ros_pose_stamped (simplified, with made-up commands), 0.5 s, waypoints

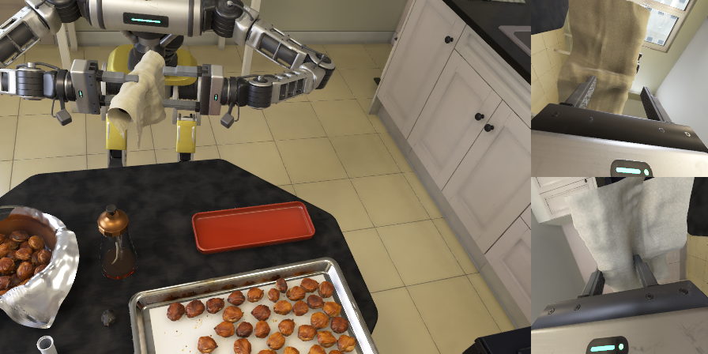R 432 -2 253, 0 100 0, 0 0 -100, 48. L 410 72 251, 0 -100 0, 0 0 100, 79. Camera 1271 108 893, -67 18 -72, 10 98 16
right_pose: {position: {x: 0.4319, y: -0.0018, z: 0.2525}, orientation: {x: -0.706, y: 0.001, z: -0.002, w: 0.708}}
right_gripper: {position: 0.0483}
left_pose: {position: {x: 0.4104, y: 0.0718, z: 0.2506}, orientation: {x: 0.708, y: 0.002, z: 0.000, w: 0.707}}
left_gripper: {position: 0.0790}

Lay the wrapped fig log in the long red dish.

right_pose: {position: {x: 0.4319, y: -0.0017, z: 0.2508}, orientation: {x: -0.708, y: 0.001, z: -0.001, w: 0.707}}
right_gripper: {position: 0.0454}
left_pose: {position: {x: 0.4105, y: 0.0721, z: 0.2504}, orientation: {x: 0.708, y: 0.002, z: 0.000, w: 0.706}}
